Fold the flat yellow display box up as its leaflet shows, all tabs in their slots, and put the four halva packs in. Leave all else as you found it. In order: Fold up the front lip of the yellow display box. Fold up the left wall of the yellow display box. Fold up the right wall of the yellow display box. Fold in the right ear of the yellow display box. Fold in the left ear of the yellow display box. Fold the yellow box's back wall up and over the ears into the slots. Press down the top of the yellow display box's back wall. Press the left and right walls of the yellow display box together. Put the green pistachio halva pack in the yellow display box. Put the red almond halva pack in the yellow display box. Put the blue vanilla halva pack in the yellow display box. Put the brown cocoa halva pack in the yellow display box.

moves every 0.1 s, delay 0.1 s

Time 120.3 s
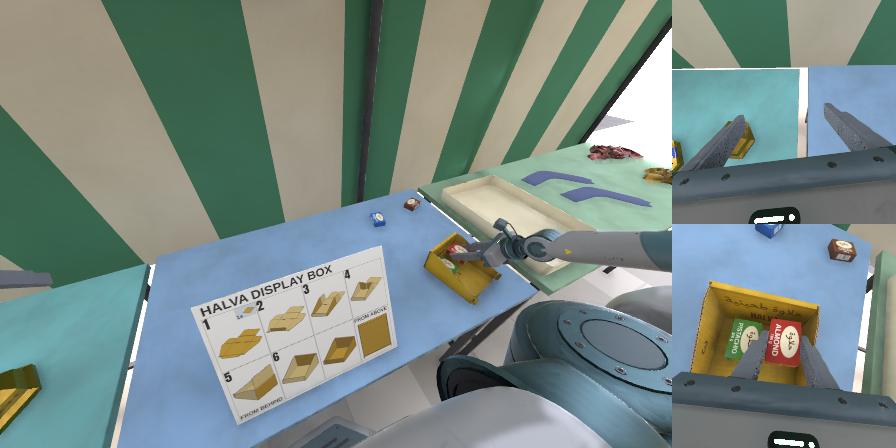C541 R613650387469576557580489559050e656543288 L349585308465576554584500554128e339558197 E473542

R500505499e499505504
R500506498e499505504
R500506498e500504502
R500506498e499503504
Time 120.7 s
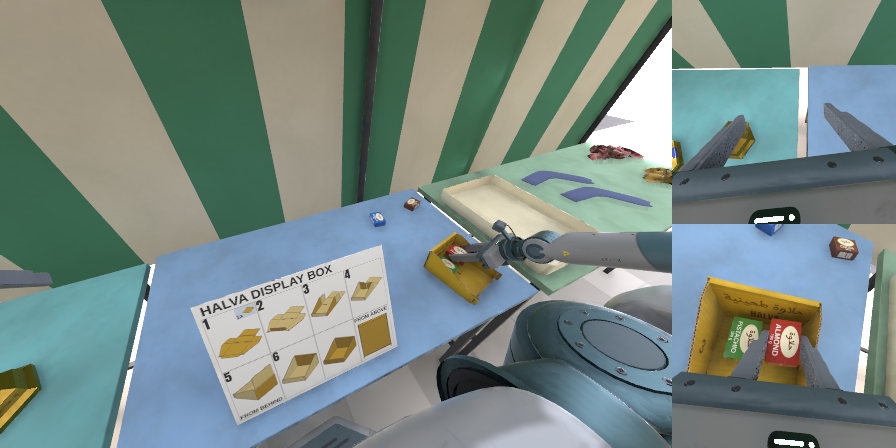C541 R612652387469576557580489559050e656544289 L349585308465576554584500554128e339557197 E473542

R499506499e499503505
R499506499e499504504
R498505498
R498505497
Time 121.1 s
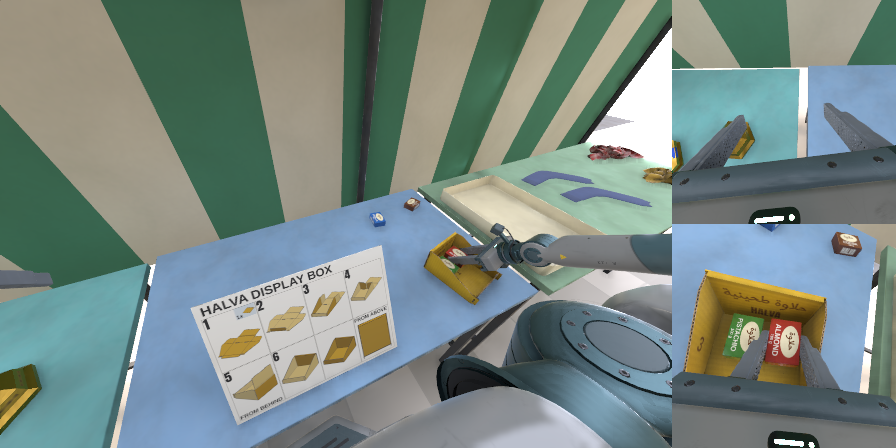C541 R612655387469576557580489559050e656545290 L349585308465576554584500554128e339558197 E473542

R498505497
R497505497
R497504497
hold
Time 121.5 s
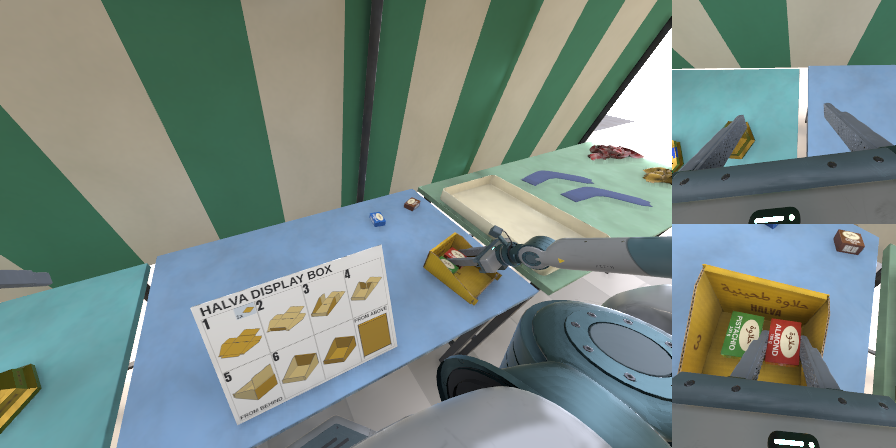C541 R612656387469576557580489559050e656547290 L349585308465576554584500554128e339557197 E473542

hold
hold
hold
R500499499
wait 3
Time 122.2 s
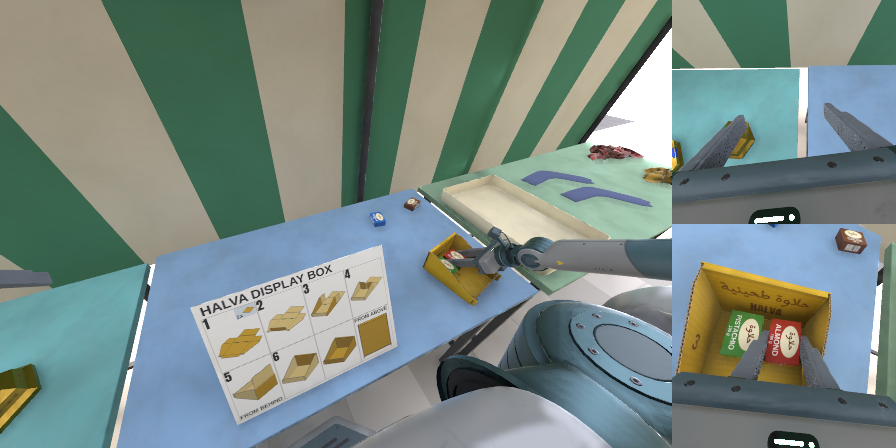C541 R611657386469576557580489559050e656548290 L349585308465576554584500554128e339557197 E473542

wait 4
R500499499500500500514
R500499499500500500506
hold
hold
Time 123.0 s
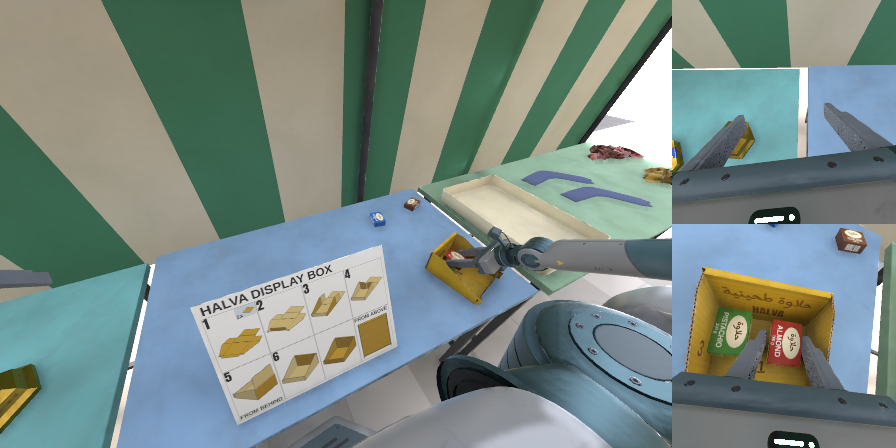C541 R611657386469576557580489559056e656548290 L349585308465576554584500554128e339557197 E473542

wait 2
R503490493
R506482488
R509474483
R509470483
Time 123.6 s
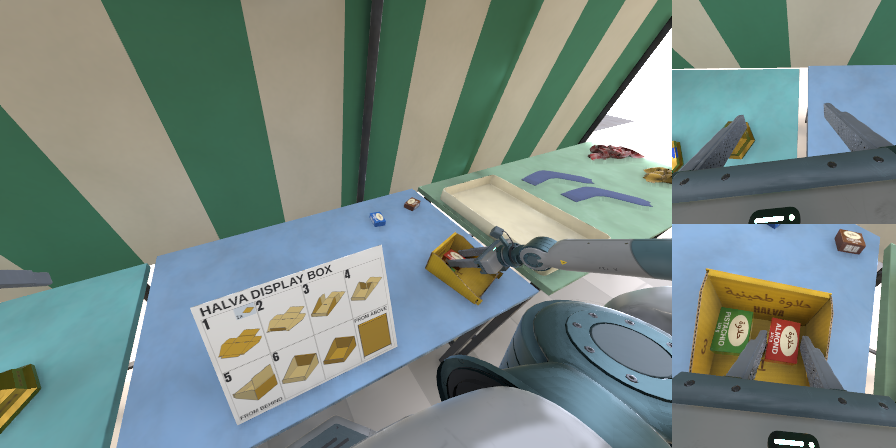C541 R612655384469576557580489559056e657546288 L349585308465576554584500554128e339557197 E473542

R507466486
R505464490
R501461494
R498460499500500500508
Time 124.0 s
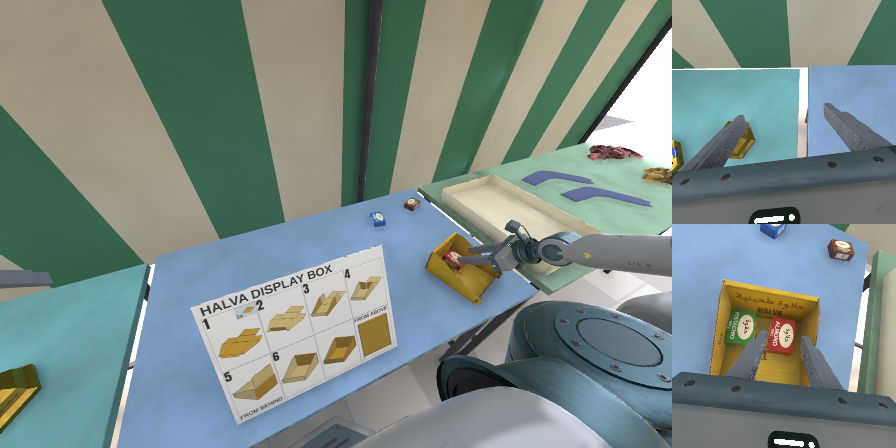C541 R615644380469576557580489559056e658539280 L349585308465576554584500554128e339557197 E473542

R492463505500501500500
R486469511500502501515
R482478516500503501500
R479485518500504502503
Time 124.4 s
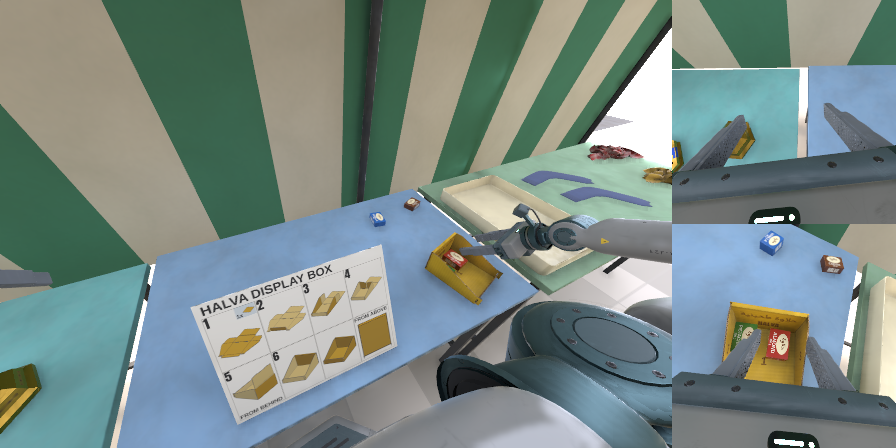C541 R613631381470576557581489558075e658535275 L349585308465576554584500554128e339557197 E473542

R477491519499504501500
R476494520499505501500
R472495524500505501500
R469496527500505502500
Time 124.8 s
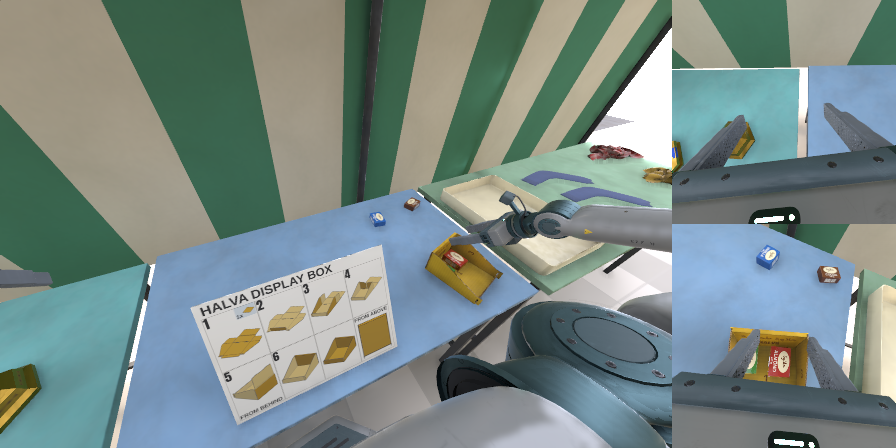C541 R605628388471577558584491554078e657536281 L349585308465576554584500554128e339557197 E473542

R464497531500506502500
R460497535500507502500
R455497539500507502500
R453497541499507502500
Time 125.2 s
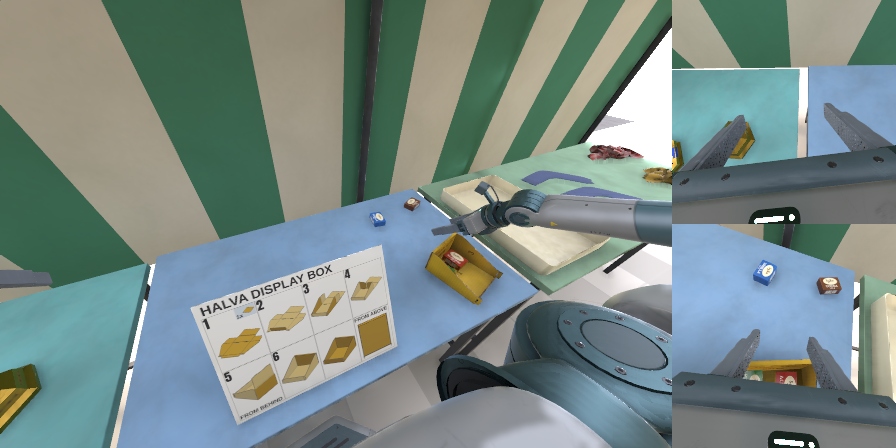C541 R594627399473576559587493548078e655543293 L349585308465576554584500554128e339557197 E473542

R451498542499508502500
R452500541499508501500
R455502538500507501500
R459503535500507501500
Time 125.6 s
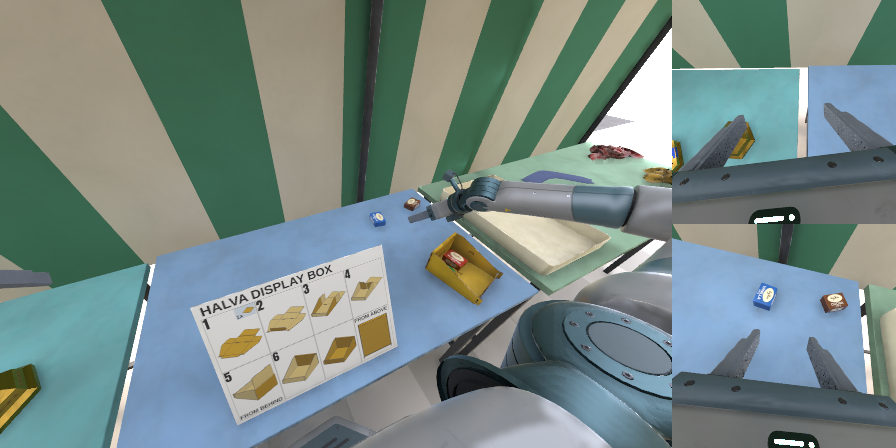C541 R577627413477577560591496540078e648549313 L349585307465576554584500554128e339557197 E473542

R463504532500506502500
R466506528500506502500
R471508525500505501500e472509535
R474509521500504501500e473508531
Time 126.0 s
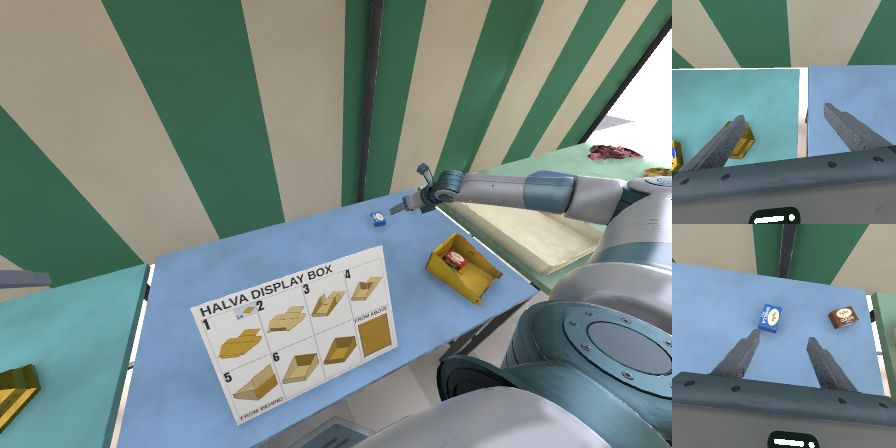C541 R564629425480577561594498533078e638554328 L349585307465576554584500554128e339557197 E473542

R477511519500504501500e475508527
R480515517500504501500e476510524
R479521518500504501500e474511525
R478524518500504501500
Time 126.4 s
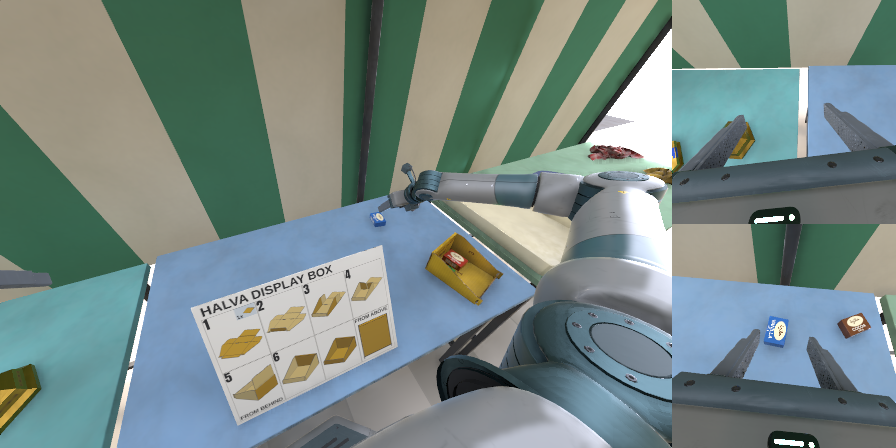C541 R556633433482577562596499529078e630557338 L350585307465576554584500554128e339557197 E473542

R484519513500503501500
R491509506
hold
hold
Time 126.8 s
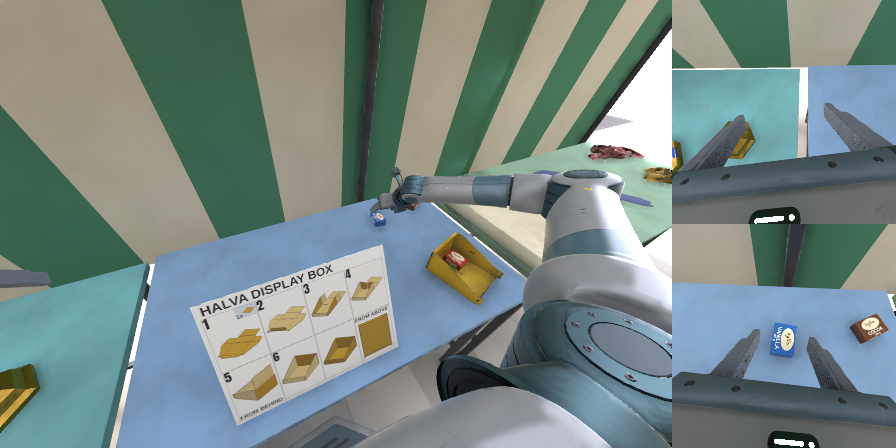C541 R550640438484577562597500525078e623559344 L350585307465576554584500554128e339557196 E473542

hold
hold
R499513505500501500500
R499526510
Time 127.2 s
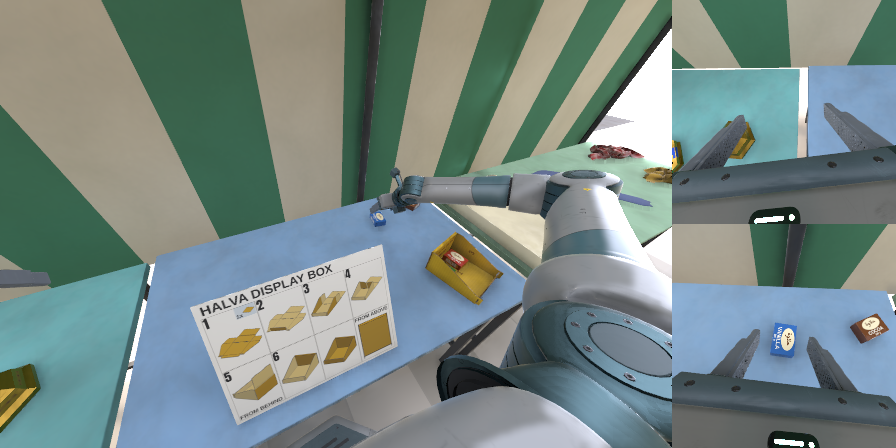C541 R550640438484577562597500525078e622560344 L350585307465576554584500554128e339557197 E473542

R499535513
R499535513
R498532511
R498528508500500500486
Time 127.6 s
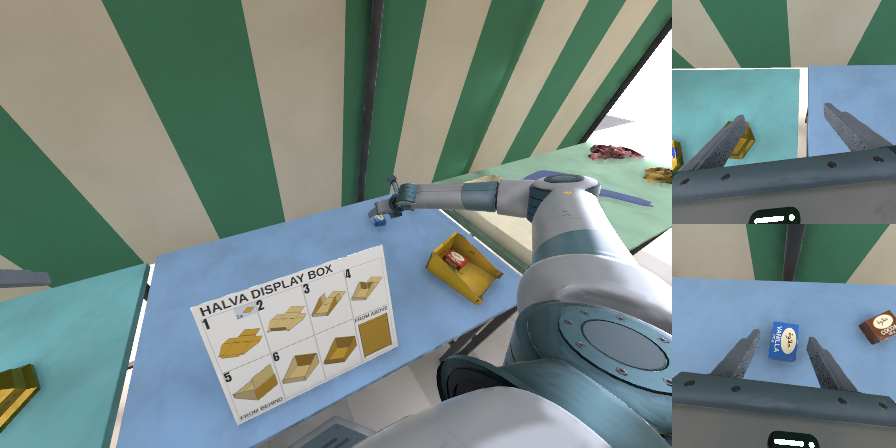C541 R550650442485577562597500524078e618564347 L350585307465576554584500554128e339557197 E473542

R499519505
R500510502
R500504500
hold
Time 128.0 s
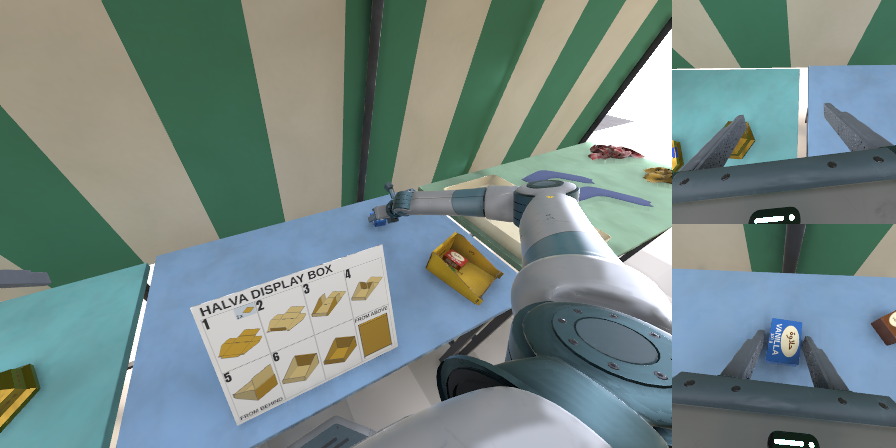C541 R549658444484577562597500524064e615568349 L350585307465576554584500554128e339557196 E473542

R500499499
R500498499501500500481
hold
R501499499
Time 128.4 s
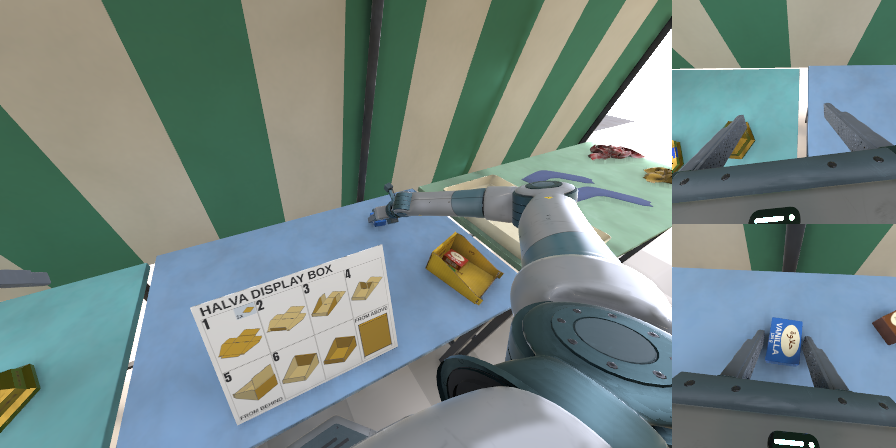C541 R549658444484577562597500524053e614569349 L350585307465576554584500554128e339557197 E473542

hold
hold
R501499499500500500495
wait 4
R500488499
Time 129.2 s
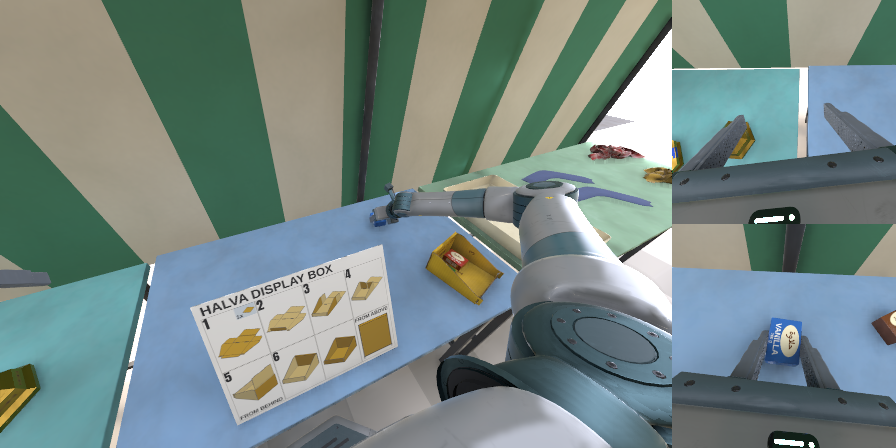C541 R549658444485577562597500524050e615569349 L350585307465576554584500554128e339557197 E473542

R500476499e503488500
R501466498e507483498
R504463495500499500500
R507462490500498500500
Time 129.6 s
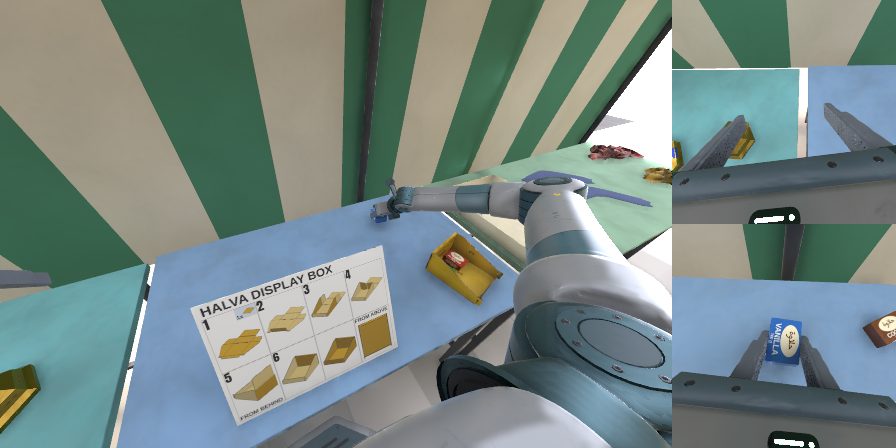C541 R549651444485577562597500524050e616566348 L350585307465576554584500554128e339557196 E473542

R511462486500497501500
R513465483499496501500
R514468482499496501500
R514473482499496501500
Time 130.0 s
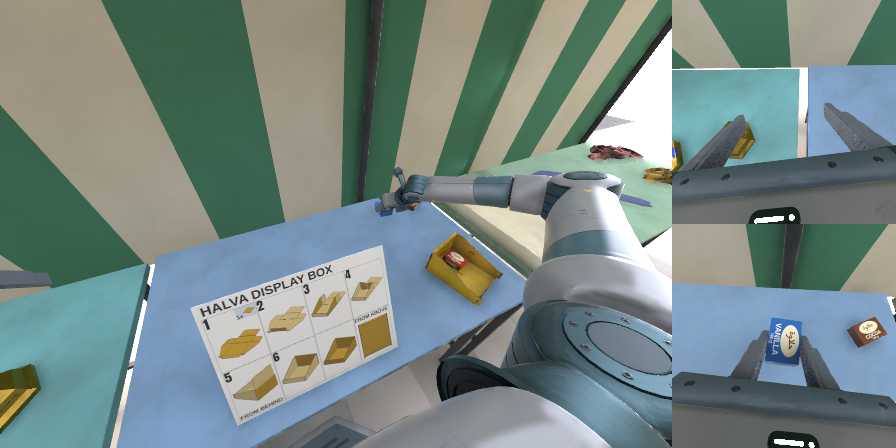C541 R553639440482577561596501527050e623560343 L350585307465576554584500554128e339557196 E473542

R514478481500497500500
R516483478500496500500
R519485475500496501500
R522486472500496501500
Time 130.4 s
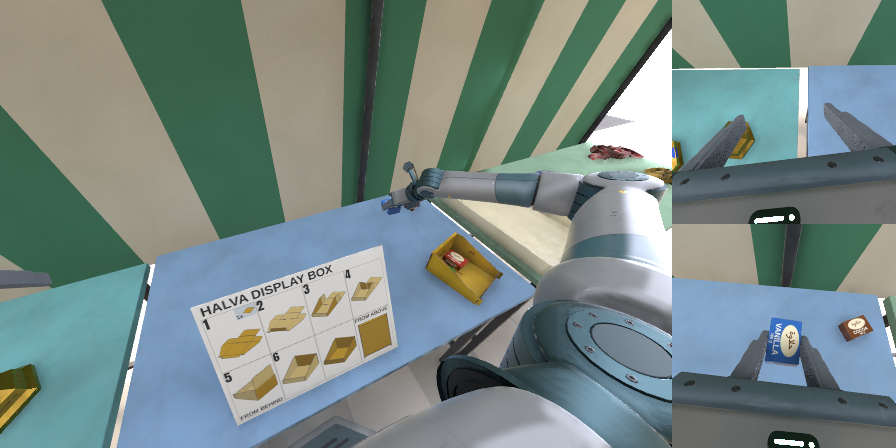C541 R559632432479577560595501532050e633555334 L350585307465576554584500554128e339557196 E473542

R525487469500495501500
R528489465499495501500
R531491461499494501500
R534493457499494501500
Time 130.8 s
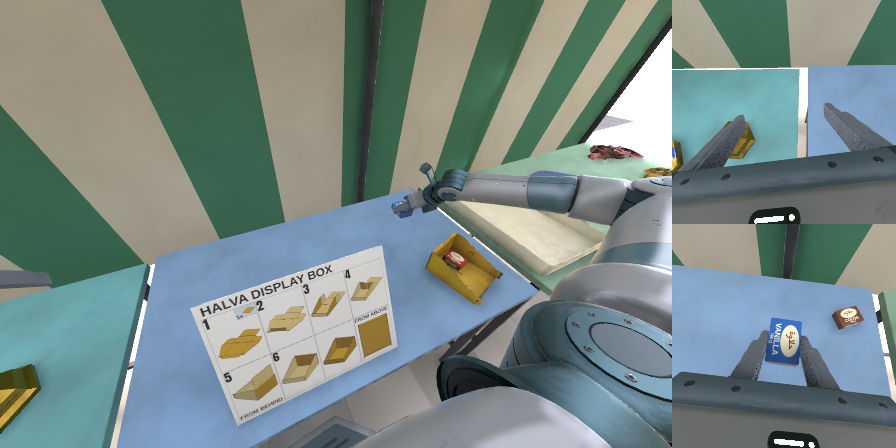C541 R567628422475577559593502537050e640553326 L350585307465576554584500554128e339557197 E473542

R537495454499493501500
R540496450499493502500e529487444
R542497447499493502500e527487439
R543498445499493502500e524486436
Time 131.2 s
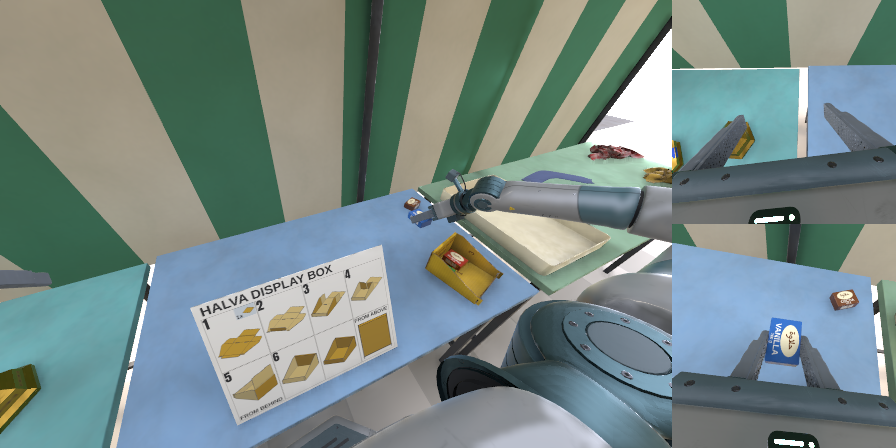C541 R580627406469577556590504544050e650548309 L349585307465576554584500554128e339557197 E473542

R543499445499493501500
R541500448499493501500
R538500452499493501500
R534500457499493501500e507489454
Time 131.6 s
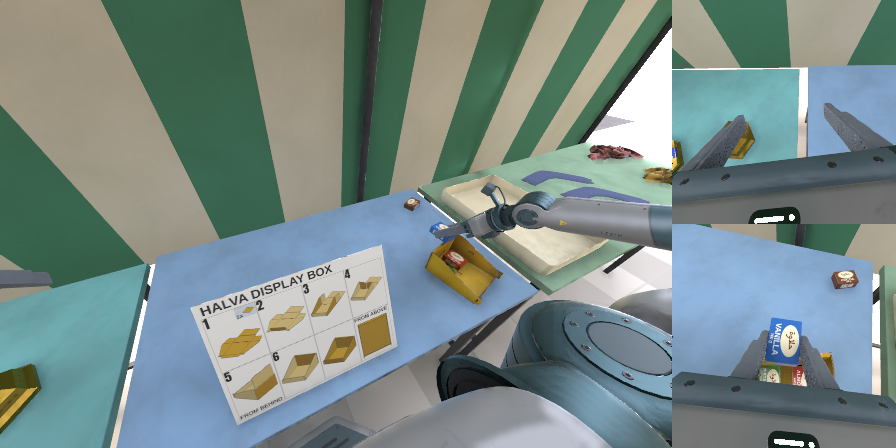C541 R594627388464577552586506551050e657542287 L349585308465576554584500554128e339557197 E473542

R531500462500494501500e506496455
R528500466500495501500e504502460
R524501470500495501500e503506464
R520501474499495501500e502510470
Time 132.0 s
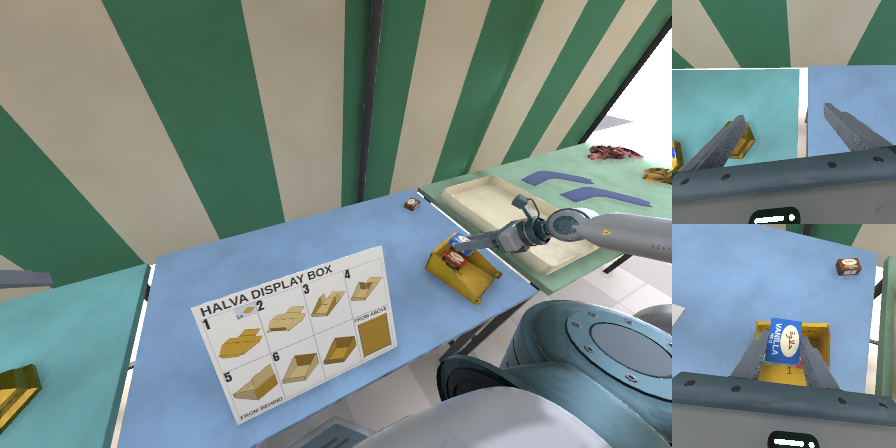C541 R604628375459577550582507557050e659540271 L349585308465576554584500554128e339558197 E473542

R517502477499496501500
R519503475499495501500
R521505472500494501500
R516504478
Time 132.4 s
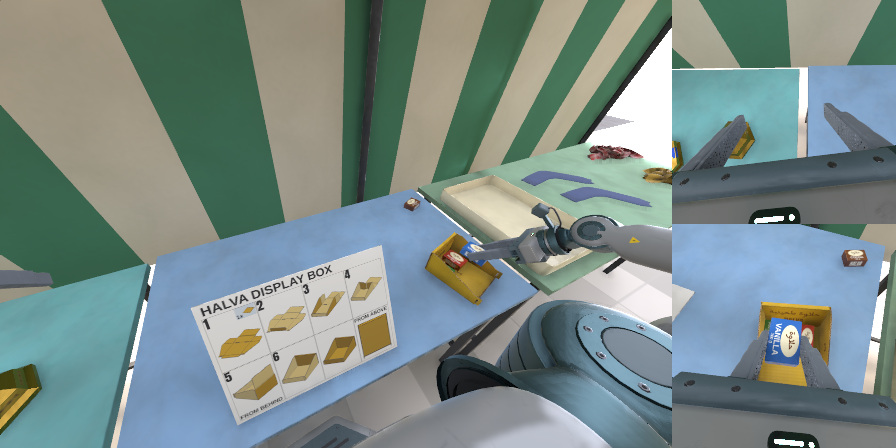C541 R612629366455576546578509562050e659545258 L349585308465576554584500554128e339558197 E473542

R509502487500497500500
R503500495
hold
hold
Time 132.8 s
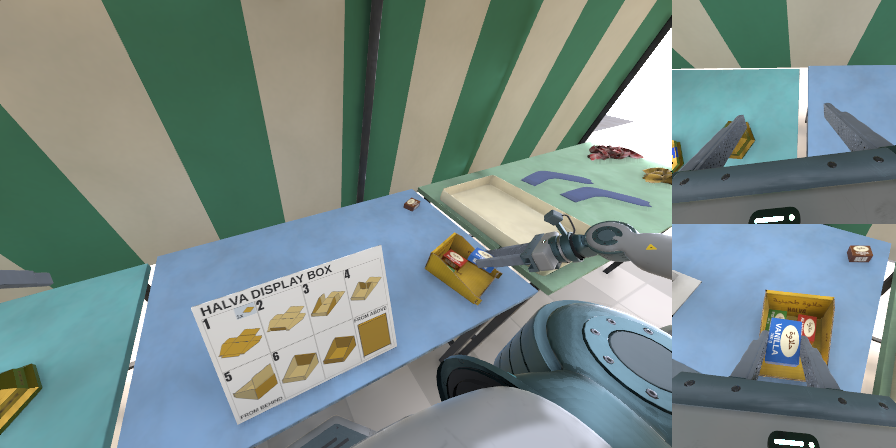C541 R614630363454576545576509564050e659546255 L349585308465576554584500554128e339558197 E473542

hold
R500516496
R499534495e501514506
R497545494500501500500e501519509 Le500504501
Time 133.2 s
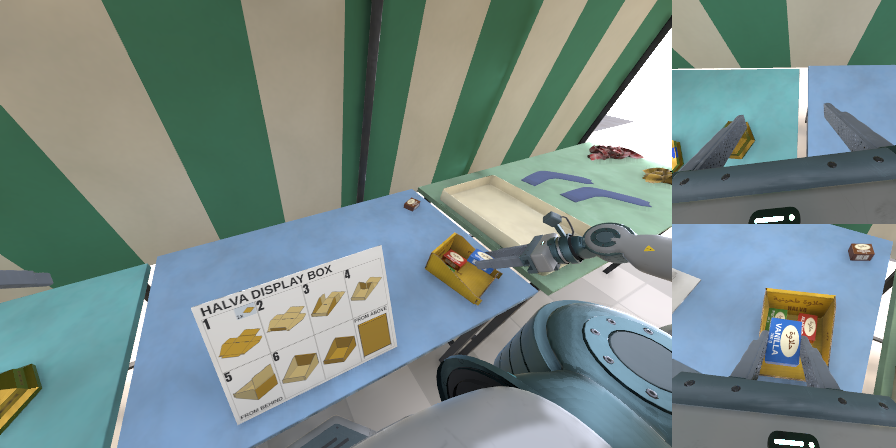C541 R614633363454577545576509564050e659546256 L349585308465576554584500554128e339558197 E473542

R497545495
R498538495
R499531496
R499524497
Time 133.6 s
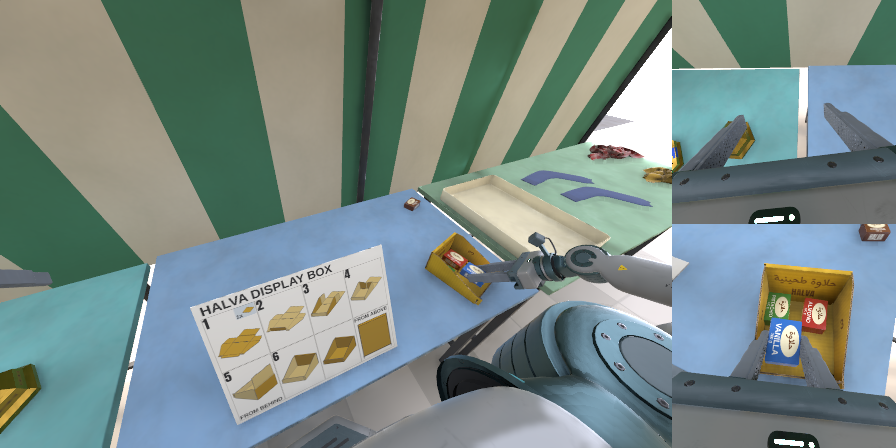C541 R613648361454576545577509563050e659552258 L349585308465576554584500554128e339558197 E473542

R500520498
R500518499
R500516499
R500511499
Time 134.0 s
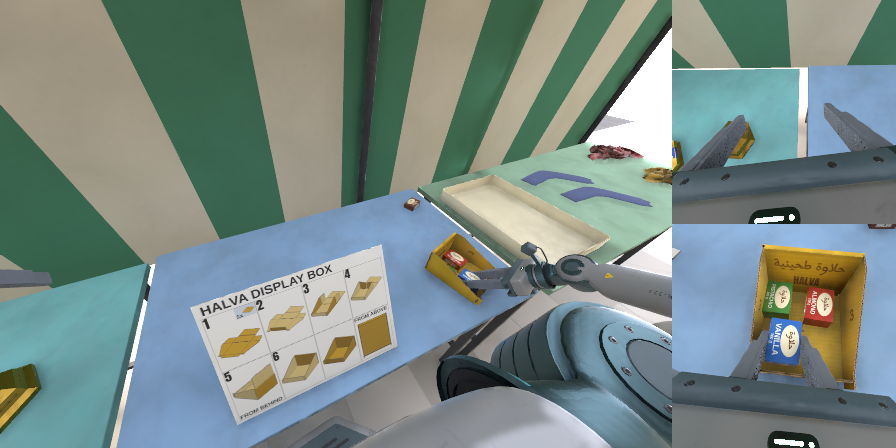C541 R613655361454577545577509563050e659556261 L349585308465576554584500554128e339558198 E473542

hold
hold
hold
R500499499500500500514
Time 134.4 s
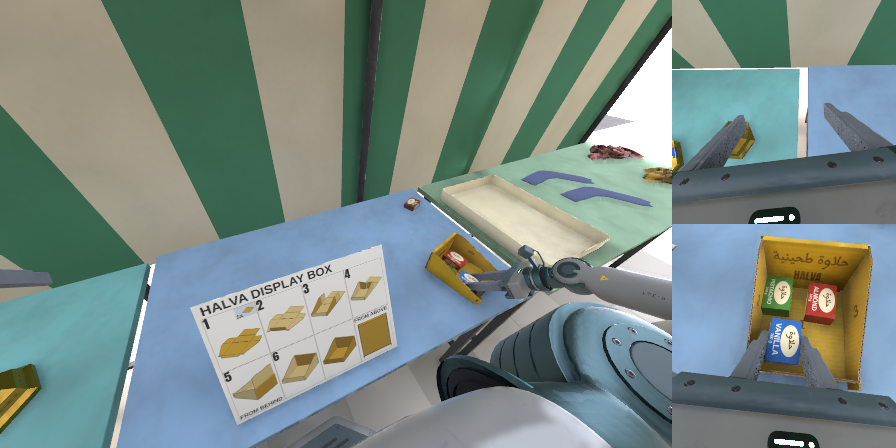C541 R613657361454577545577509563050e659557262 L349585308465576554584500554128e339558198 E473542

R500499499500500500506
hold
hold
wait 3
R505489494
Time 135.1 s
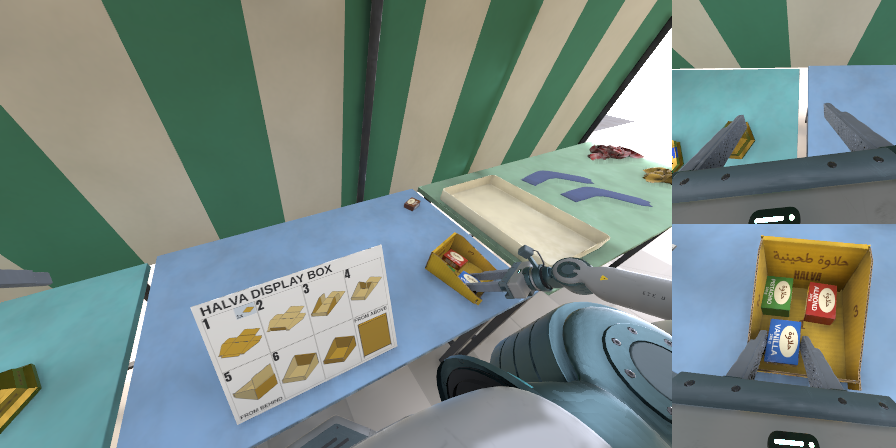C541 R613657361454577545577509563056e659557262 L349585308465576554584500554128e339558198 E473542

R511479489
R514470485
R514465485e498491471
R510461488e498489474
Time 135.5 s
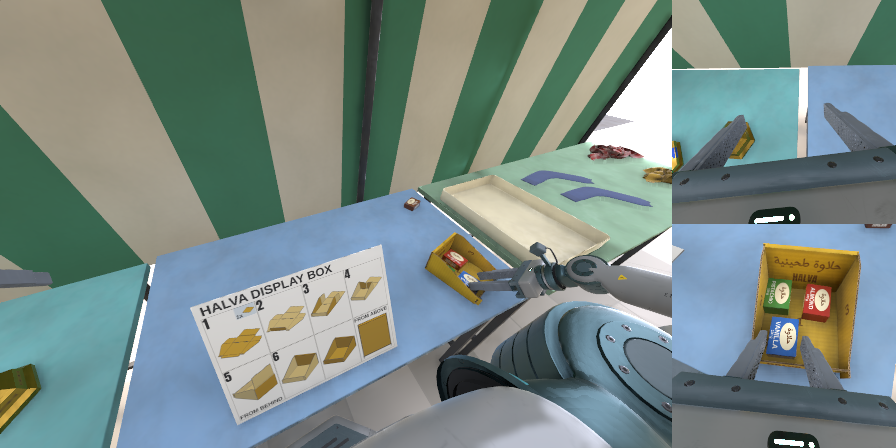C541 R616651358454577545577509563056e659555257 L349585308465576554584500554128e339558198 E473542

R507459493501500501504e498485479 Le500500501
R503460499500501500500e499481488 Le500502502
R499462505500503500509e499479496
R497468513500507500500 Le500499500
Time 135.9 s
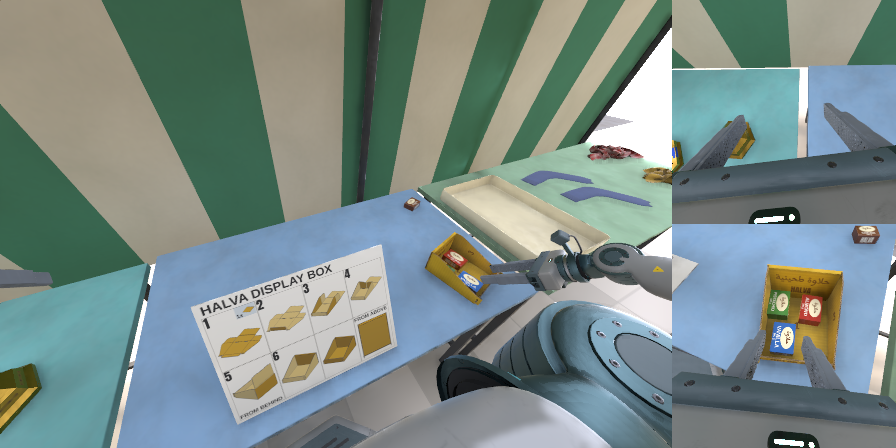C541 R618637356455577545577509563065e658549250 L349585308465576554584500554128e339558198 E473542

R495475519500511500509
R495482523501513499500e500471522
R494489524501513499504e500472525
R494493526501512499500e499472531
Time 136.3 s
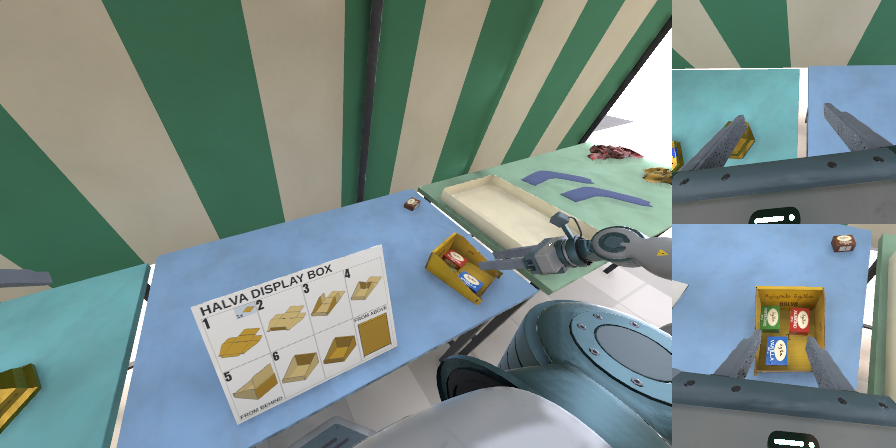C541 R617629363462577550585508552078e658539253 L349585308465576554584500554128e339558198 E473542

R493494527501512500500
R491496530500512500500e496476542
R489497533500513500500e497491539
R488498539500514500500e500511534
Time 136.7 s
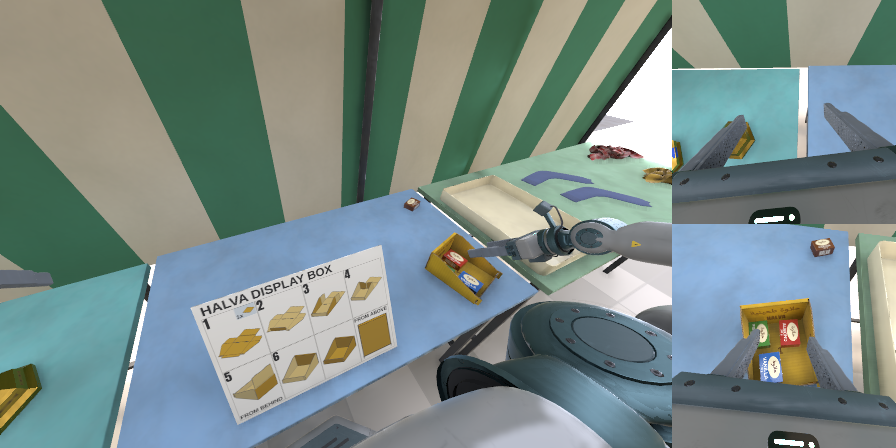C541 R614628374471578556592507538078e658530269 L349585308465576554584500554128e339558197 E473542

R488497545501516499500
R488497552501518499500
R487496558501519498500
R486497563501520498500
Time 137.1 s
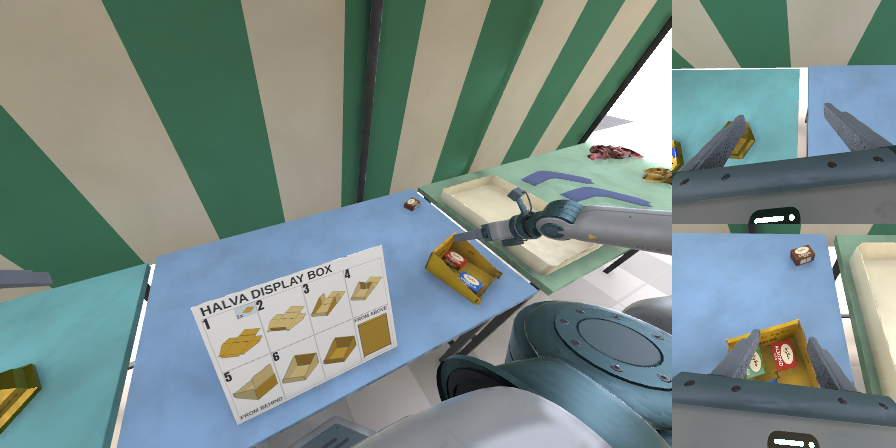C541 R610627388481578560597506522078e658537278 L349585308465576554584500554128e339558197 E473542

R484497564501520498500
R484498561501520499500
R485498556501518499500
R485498556501518499500
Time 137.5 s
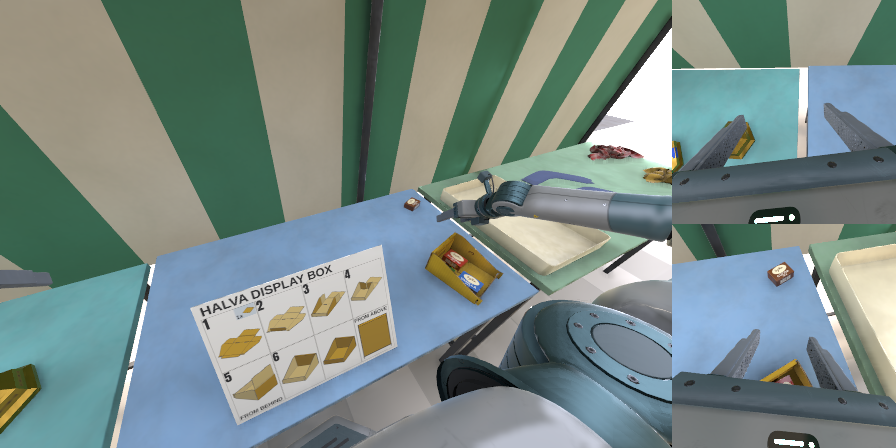C541 R605627412498578563600505497078e652547303 L349585307465576554584500554128e339558197 E473542

R485499559500519498500
R484500561500520498500
R483501560500520498500
R484503556500519498500
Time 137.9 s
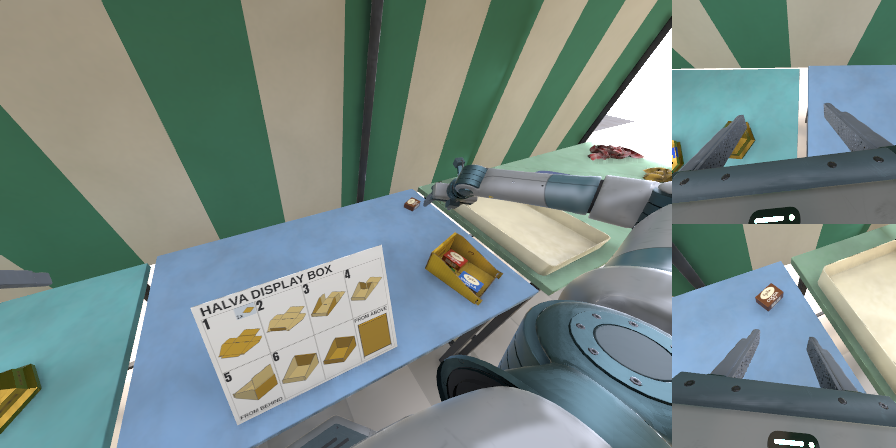C541 R600627431511578562597503478078e643551320 L349585307465576554584500554128e339558197 E473542

R485504551500518498500e451511556
R487505545501517498500e452509549
R489506540501516499500
R491508533501514499500
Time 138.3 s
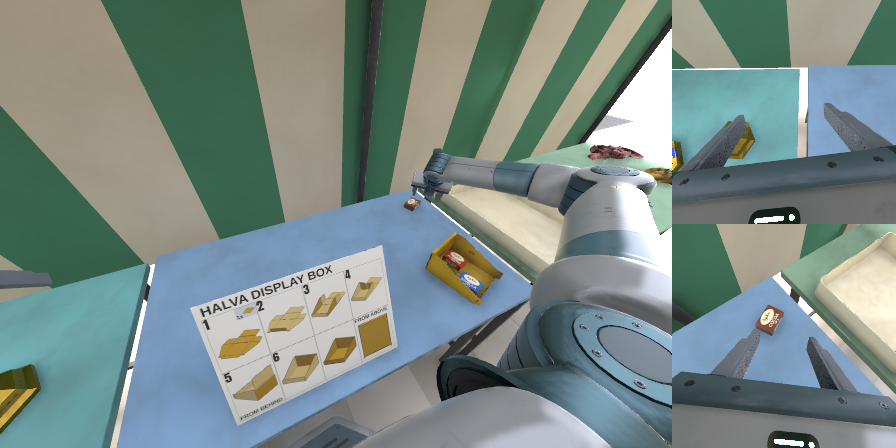C541 R595629448525578558591502458078e628555340 L350585307465576554584500554128e339557197 E473542

R492509529500513499500
R494512524500512499500
R494515522500512499500
R495520522500514498500
